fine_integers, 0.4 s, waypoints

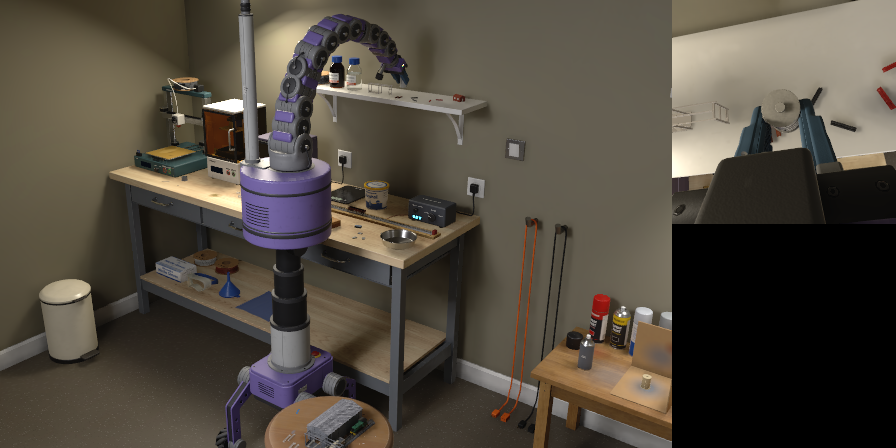R 706 -55 1460, 70 0 -72, 0 -100 0, 29. Base. Camera -1976 -1777 2040, 74 57 -36, 61 -79 -1
70587,-5511,146040,29096,-4,11779,2880,0,0,0

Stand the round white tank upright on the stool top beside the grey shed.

62216,-6804,145891,29084,-520,11493,0,-8,7,-1
